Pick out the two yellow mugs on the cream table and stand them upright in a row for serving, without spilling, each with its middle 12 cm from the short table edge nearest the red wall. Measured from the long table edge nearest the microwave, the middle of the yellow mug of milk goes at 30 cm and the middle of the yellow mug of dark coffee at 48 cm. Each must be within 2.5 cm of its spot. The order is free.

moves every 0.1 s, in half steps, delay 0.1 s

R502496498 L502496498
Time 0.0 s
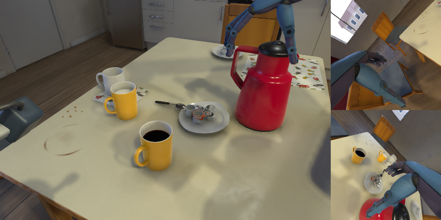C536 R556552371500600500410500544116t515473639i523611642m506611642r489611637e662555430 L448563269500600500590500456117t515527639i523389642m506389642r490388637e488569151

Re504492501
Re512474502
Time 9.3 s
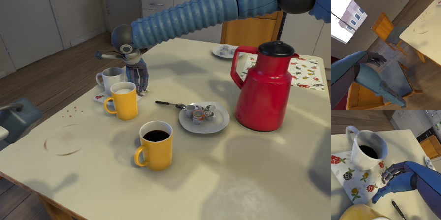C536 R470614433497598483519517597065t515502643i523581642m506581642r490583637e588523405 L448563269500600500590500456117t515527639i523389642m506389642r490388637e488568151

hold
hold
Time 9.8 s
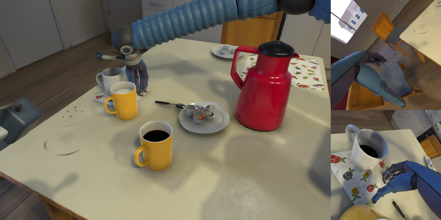C536 R470614433497598483519517597065t515502643i523581642m506581642r490583637e588523405 L448563269500600500590500456117t515527639i523389642m506389642r490388637e488568151

R502494498
hold
hold
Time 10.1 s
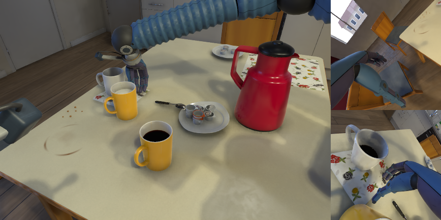C536 R470613433497598483519517597065t515502643i523581642m506581642r490583637e588523405 L448563269500600500590500456117t515527639i523389642m506389642r490388637e488568151

hold
R502498500t500498500i500501500m500502500r500501500
R501502496t500495499i500505500m500505500r500504500
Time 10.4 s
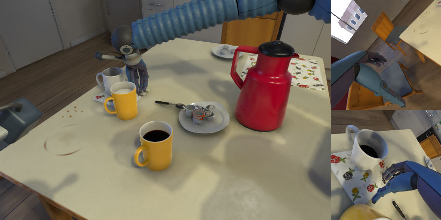C536 R470614433497598483519517597065t515501643i523581642m506582642r490583637e588523405 L448563269500600500590500456117t515527639i523389642m506389642r490388637e488568151

R501504492t500492498i500508500m500508500r500508500
R501506490t500490499i500510500m500510500r500510500
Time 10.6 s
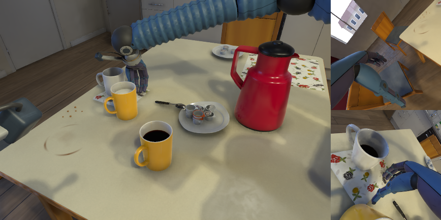C536 R470614432497598483519517597071t515499643i523584642m506585642r490585637e588523405 L448563269500600500590500456117t515527639i523389642m506389642r490388637e488568151

R499506490t500490501i500511500m500511500r500511500
R499506490t499486499i500511500m500511500r500511500
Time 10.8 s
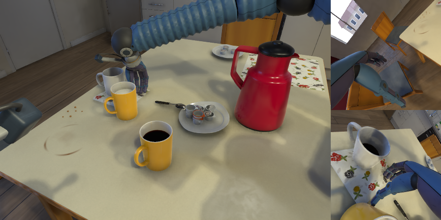C536 R470615431497599483519517597084t515493643i523591642m506592642r490594638e587524405 L448563269500600500590500456117t515527639i523389642m506389642r490388637e488568151

R501506490t500489499i500514500m500514500r500511500
R501508492t500479493i500518499m500517500r500511500
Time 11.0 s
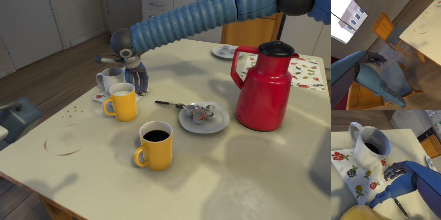C536 R470615430496599484519517597094t515488643i523596642m506597642r490601638e587524405 L448563269500600500590500456117t515527639i523389642m506389642r490388637e488568151

R501508494t500479492i500522498m500521499r500511500
R501508492t500481492i501520497m500519499
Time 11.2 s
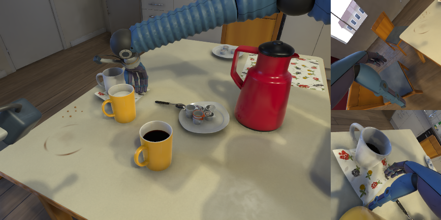C536 R469615430497599485519516597116t515477640i523608642m506608641r489608638e587524404 L448563269500600500590500456117t515527639i523389642m506389642r490388637e488568151

R503508492t501491495i501514497m500514499
R503506494t501497498i501507498
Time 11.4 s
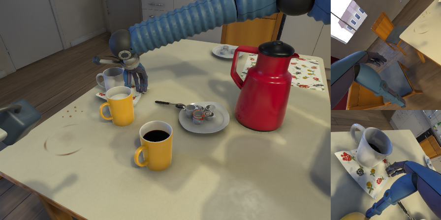C536 R469615429497599485519515597116t515470637i523620640m506616640r489612638e586524404 L448563269500600500590500456117t515527639i523389642m506389642r490388637e488568151

R503506494494500501500i500499501m500505501
R503506492t500498500i500492503m500502502
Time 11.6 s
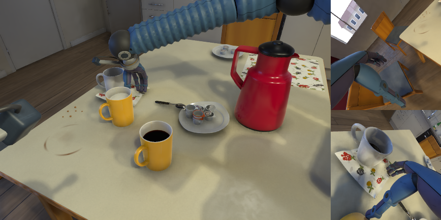C536 R469615428497599485519515597116t516471637i523621639m506619640r489612638e586524404 L448563269500600500590500456117t515527639i523389642m506389642r490388637e488568151

R503506492t500496499i500490503m500500502
R501506492t499494498i500492502m500497503
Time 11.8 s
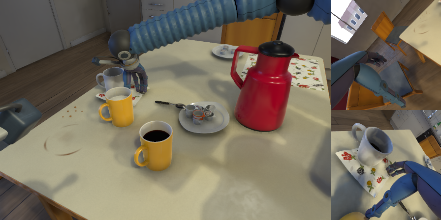C536 R469615428497599485519515597116t516471637i523615642m506620640r489612638e586523404 L448563269500600500590500456117t515527639i523389642m506389642r490388637e488568151

R501506490t499494497i500494501m499495503
R501506490t498493497m499493503
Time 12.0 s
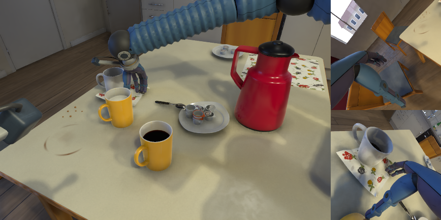C536 R469615427497599485519515597116t516469637i523612642m506621641r489612638e586523404 L448563269500600500590500456117t515527639i523389642m506389642r490388637e488568151

R501506490i500496500m499490503
R502506488t499496498i500498500m499488503 L502496500
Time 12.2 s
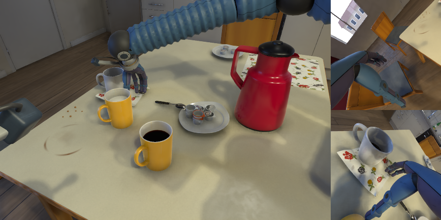C536 R469615427497599485519515597116t515470637i523609642m506620641r489612638e586523404 L448563269500600500590500456117t515527639i523389642m506389642r490388637e488568151

R501506490t500499500i499500500m500488503
Rt500501501i500502500m500488502
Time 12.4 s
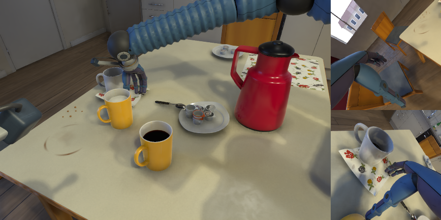C536 R469615426497599485519515597116t515468637i523609642m506615642r489612638e586523404 L448563269500600500590500456117t515527639i523389642m506389642r490388637e488568151

Rt500503502i500502500m500490502
Rt500499500m500492502
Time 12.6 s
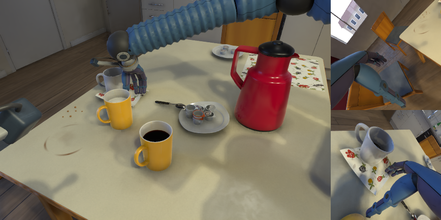C536 R469615425497599485519515597116t515476640i523610642m506611642r489612638e586523404 L448563269500600500590500456117t515527639i523389642m506389642r490388637e488568151

hold
R502496500500500500500i500501500
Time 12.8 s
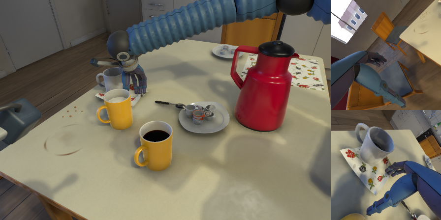C536 R469615425497599485519515597116t515475639i523610642m506609642r489612638e586523404 L448563269500600500590500456117t515527639i523389642m506389642r490388637e488568151

R504492501496500501500
R504484501m500498500
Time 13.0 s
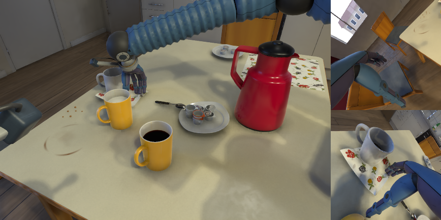C536 R468614425497599485518515597116t515473639i523611642m506606644r489612638e586523404 L448563269500600500590500456117t515527639i523389642m506389642r490388637e488568151

R507460505m500501500
R505430507m500504499
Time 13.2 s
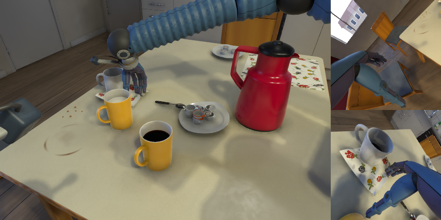C536 R469611426497599484518517597116t515473639i523611642m506605644r489612638e587522405 L448563269500600500590500456117t515527639i523389642m506389642r490388637e488568151

R504406513m500505499e501466494
R504396515498500500500m500504499e501460492
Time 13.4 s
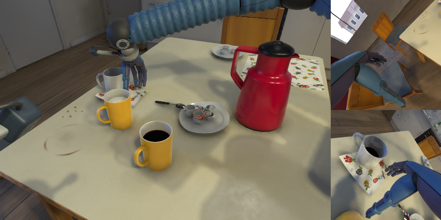C536 R469602427496599483518517597116t515473639i523611642m506609643r489612638e589517405 L448563269500600500590500456117t515527639i523389642m506389642r490388637e488568151

R503394508500500500500e499462490
R504406501504498499500e495470489
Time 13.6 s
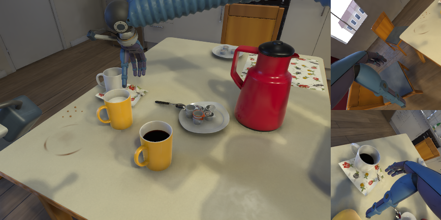C536 R470591428496598483518517597116t515473639i523611642m506610643r489612638e590512405 L448563269500600500590500456117t515527639i523389642m506389642r490388637e488568151

R498416482514496498500e489460480
R493434459527496496500
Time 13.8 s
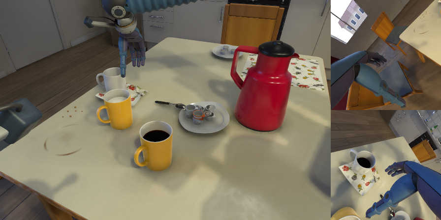C536 R469582427497599487517513598116t515473639i523611642m506611642r489612638e591507403 L448563269500600500590500456117t515527639i523389642m506389642r490388637e488568151

R487452430533494494500 L502496498
R485472405535494495500e456468452
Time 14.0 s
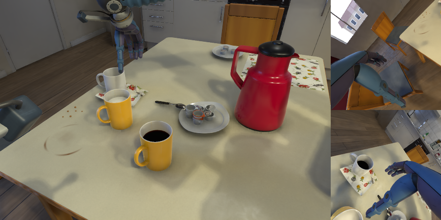C536 R468576421499600500515501599116t515473639i523611642m506611642r489612638e588502400 L448562269500600500590500456117t515527639i523389642m506389642r490388637e488568151

R482488395535494495500e445472442
R481498390535494495500e436480435
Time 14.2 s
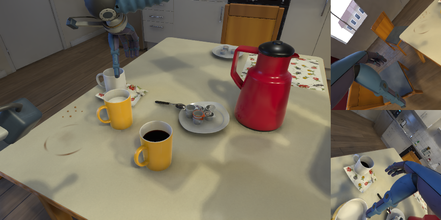C536 R466575410501599513513487598116t515473639i523611642m506611642r489612638e584498394 L448563269500600500590500456117t515527639i523389642m506389642r490388637e488568151

R485510405529496496500e440492439
R490522428519498496500
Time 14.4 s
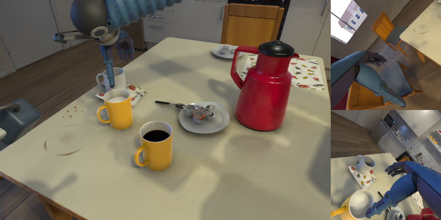C536 R464576400502597524511475596116t515473639i523611642m506611642r489612638e578495388 L448563269500600500590500456117t515527639i523389642m506389642r490388637e488568151

R496524457508498497500
R500520484
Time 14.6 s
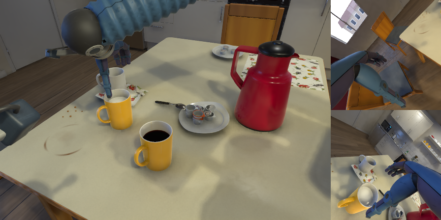C536 R463579395503596528510471595116t515473639i523611642m506611642r489612638e575497385 L448563269500600500590500456117t515527639i523389642m506389642r490388637e488568151

R503508496500500500500 L504494503
hold
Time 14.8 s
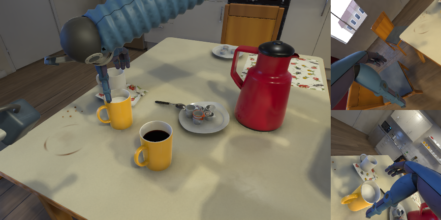C536 R463581394503596528510471595116t515473639i523611642m506611642r489612638e574497385 L448563269500600500590500456117t515527639i523389642m506389642r490388637e488568151

hold
R502498500
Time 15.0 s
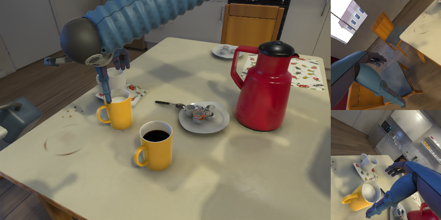C536 R463581394503596529510471595116t515473639i523611642m506611642r489612638e574497385 L448563269500600500590500456117t515527639i523389642m506389642r490388637e488568151

hold
hold
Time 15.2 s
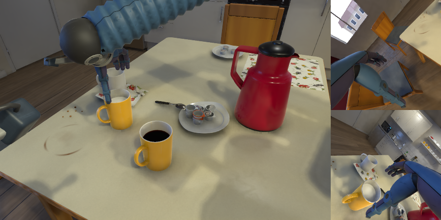C536 R463581394503596528510471595116t515473639i523611642m506611642r489612638e574497385 L448563269500600500590500456117t515527639i523389642m506389642r490388637e488568151

hold
R505498505 L504496501
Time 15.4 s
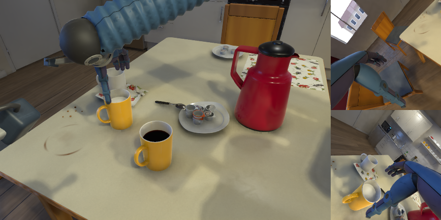C536 R463581394503596528510471595116t515473639i523611642m506611642r489612638e574497385 L448563269500600500590500456117t515527639i523389642m506389642r490388637e488568151

hold
hold
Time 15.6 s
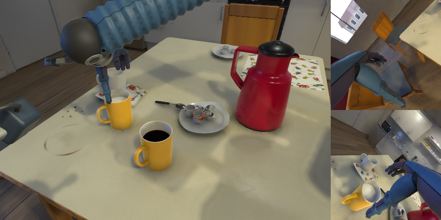C536 R463581395503596528510471595116t515473639i523611642m506611642r489612638e574497385 L448563269500600500590500456117t515527639i523389642m506389642r490388637e488568151

hold
hold
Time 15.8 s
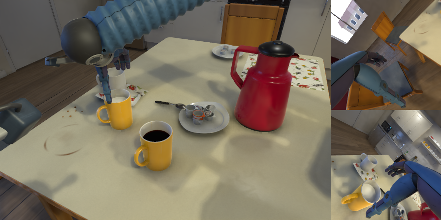C536 R463581395503596528510471595116t515473639i523611642m506611642r489612638e574497385 L448563269500600500590500456117t515527639i523389642m506389642r490388637e488568151

hold
hold
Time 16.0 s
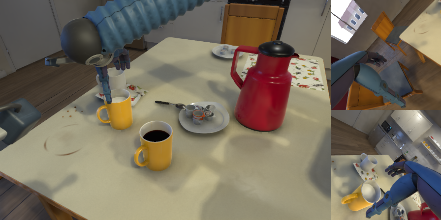C536 R463581395503596528510471595116t515473639i523611642m506611642r489612638e574497385 L448563269500600500590500456117t515527639i523389642m506389642r490388637e488568151

hold
hold
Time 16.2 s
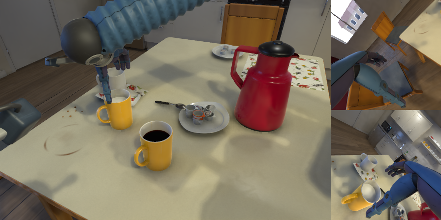C536 R463581395503596528510471595116t515473639i523611642m506611642r489612638e574497385 L448563269500600500590500456117t515527639i523389642m506389642r490388637e488568151

hold
hold
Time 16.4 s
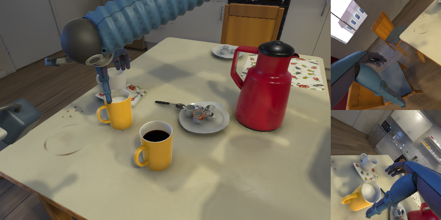C536 R463581395503596528510471595116t515473639i523611642m506611642r489612638e574497385 L448563269500600500590500456117t515527639i523389642m506389642r490388637e488568151

hold
hold
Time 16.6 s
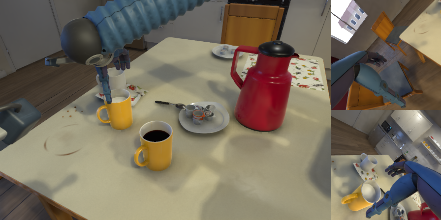C536 R463581395503596528510471595116t515473639i523611642m506611642r489612638e574497385 L448563269500600500590500456117t515527639i523389642m506389642r490388637e488568151

hold
hold
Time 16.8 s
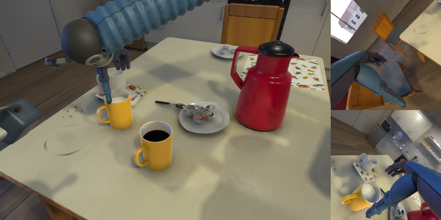C536 R463581395503596528510471595116t515473639i523611642m506611642r489612638e574497385 L448563269500600500590500456117t515527639i523389642m506389642r490388637e488568151

hold
hold
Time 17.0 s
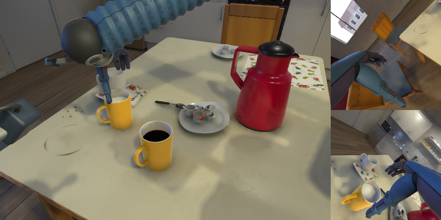C536 R463581395503596528510471595116t515473639i523611642m506611642r489612638e574497385 L448563269500600500590500456117t515527639i523389642m506389642r490388637e488568151

hold
hold
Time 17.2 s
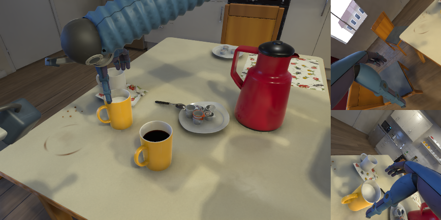C536 R463581395503596528510471595116t515473639i523611642m506611642r489612638e574497385 L448563269500600500590500456117t515527639i523389642m506389642r490388637e488568151

hold
hold
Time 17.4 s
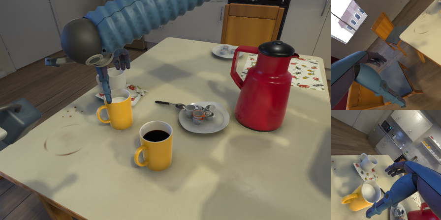C536 R463581395503596528510471595116t515473639i523611642m506611642r489612638e574497385 L448563269500600500590500456117t515527639i523389642m506389642r490388637e488568151

hold
hold
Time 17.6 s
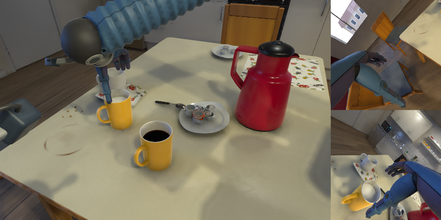C536 R463581395503596528510471595116t515473639i523611642m506611642r489612638e574497385 L448563269500600500590500456117t515527639i523389642m506389642r490388637e488568151

hold
hold
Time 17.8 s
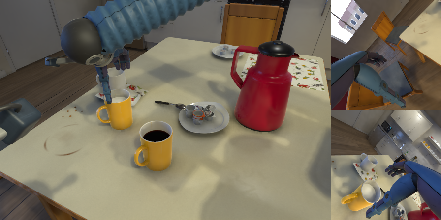C536 R463581395503596528510471595116t515473639i523611642m506611642r489612638e574497385 L448563269500600500590500456117t515527639i523389642m506389642r490388637e488568151

R502498500t500504502i500499500
R500508500t500510503i500496500m500497500r500496500
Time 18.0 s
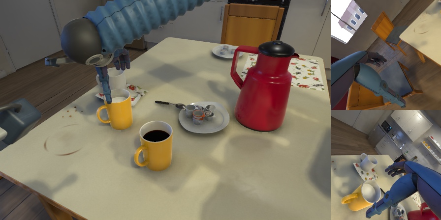C536 R463581395503596528510471595116t515473639i523611642m506611642r489612638e574498385 L448563269500600500590500456117t515527639i523389642m506389642r490388637e488568151

R498522500i500495500m500495500r500495500
R496544499502500500500t500504501i500496500e475532489
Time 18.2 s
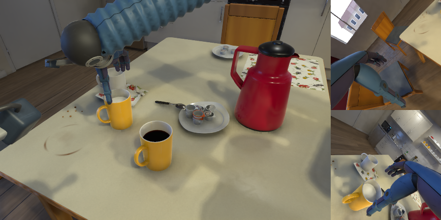C536 R463584394503596528510471595113t515480641i523607642m506608642r490608638e573499385 L448563269500600500590500456117t515527639i523389642m506389642r490388637e488568151

R496562499t500503500i500496500m500496500r500495500e470540486
R498566498502500500500t500505500i500496500m500496500r500495500
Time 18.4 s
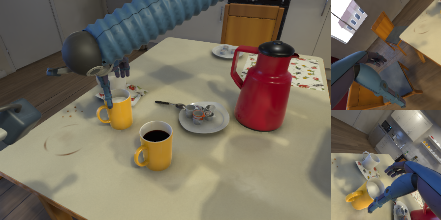C536 R462590394503596529510471595110t515481641i523605642m506605642r490606638e571502384 L448563269500600500590500456117t515527639i523389642m506389642r490388637e488568151

R502564498502500500500t500507503i500496500m500496500r500495500
R502542500t500510501i500496500m500495500r500495500
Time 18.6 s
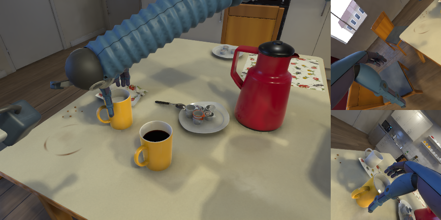C536 R462598394503595530510470595102t515486642i523603642m506603642r490603638e569507384 L448563269500600500590500456117t515527639i523389642m506389642r490388637e488568151

R504524501t500509500i500495500m500496500r500495500
Rt500504497i500495500m500495500r500495500
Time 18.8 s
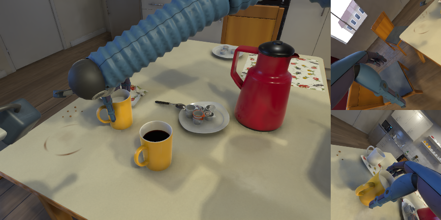C536 R462601394503595530510470595092t516493643i523600642m506600642r490599638e569508384 L448563269500600500590500456117t515527639i523389642m506389642r490388637e488568151

Rt499498500i500495500m500495500r500495500
R502498500502500500500t499498499i500495500m500495500r500495500
